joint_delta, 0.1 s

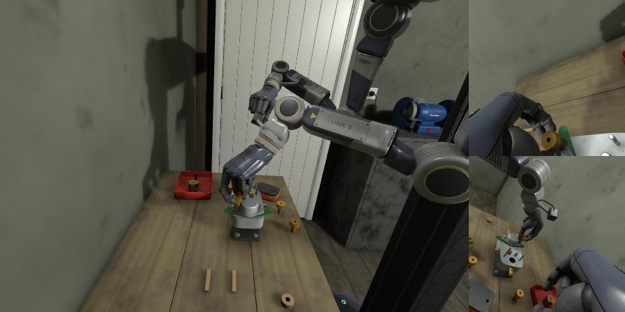R joints 42 12 -3 100 60 -110 -76, 396 -257 227, 16 27 -95, 48 82 31, 10, tips 15 29 125, 15 65 125, 6 43 74, -10 40 66, -21 39 59. L joints -44 17 13 82 -34 -77 56, 488 35 115, -1 0 -100, -92 -39 1, 18, tips 16 -31 124, 24 -64 125, 6 -64 125, -9 -40 58, -21 -40 53. Torso joints 785. Base. Camera 534 518 430, -6 -92 -39, -100 4 6

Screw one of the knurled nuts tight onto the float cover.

R500500500499500500500499t500499500i500500500m500500500r500500500l500499499 L563445496563662617192485t501483494i499509498m500506498r500500500l500499499 B500500500
